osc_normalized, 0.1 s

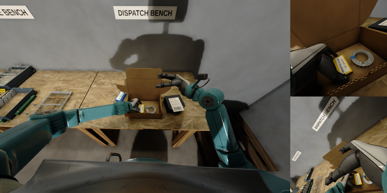R 451 -50 331, 13 99 -10, 95 -16 -27, 96, tips 15 -12 123, 21 106 124, 4 106 125. L 479 54 20, 1 -44 -90, -100 -1 0, 48, tips 15 -5 124, 15 -91 125, 6 -45 62. Base. Head 2 51. Camera 98 3 643, 63 3 -78, 4 -100 0

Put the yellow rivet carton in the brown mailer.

[0.000, 0.000, 0.000, 0.000, 0.000, 0.000, -1.00, 0.000, 0.000, 0.000, 0.000, 0.000, 0.000, 0.000, 0.000, 0.000, 0.000, 0.000, 0.000, 0.000, 0.000, 0.000, -0.14, -0.001, 0.033, -0.001, -0.001, -0.027, -0.001, 0.000, 0.000, 0.000, 0.000, 0.000, 0.000, 0.000, 0.000]
